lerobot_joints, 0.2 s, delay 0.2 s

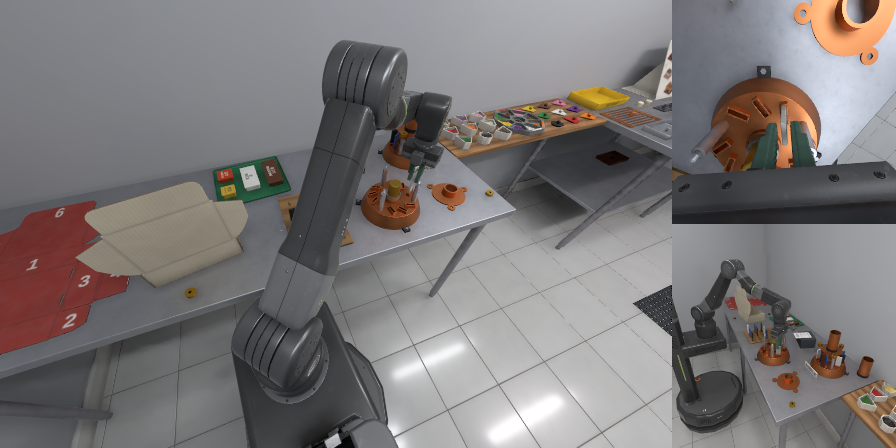R joints 55 50 57 0 73 6, 370 -550 117, 0 0 -100, -87 -49 0, 14. Torso joints 418. Base. Head -26 49. Camera -99 -37 636, 58 -28 -76, -43 -90 0
{"j1.pos": 54.7, "j2.pos": 49.6, "j3.pos": 57.4, "j4.pos": 0.1, "j5.pos": 72.8, "j6.pos": 6.2, "grip.pos": 13, "t1.pos": 417.8, "forward.pos": 0.0, "left.pos": 0.0, "turn_left.pos": 0.0, "pan.pos": -25.8, "tilt.pos": 49.5}

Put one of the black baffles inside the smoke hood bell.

{"j1.pos": 53.1, "j2.pos": 42.7, "j3.pos": 61.4, "j4.pos": 0.0, "j5.pos": 75.8, "j6.pos": 11.9, "grip.pos": 20, "t1.pos": 417.8, "forward.pos": 0.0, "left.pos": 0.0, "turn_left.pos": 0.0, "pan.pos": -25.8, "tilt.pos": 49.5}
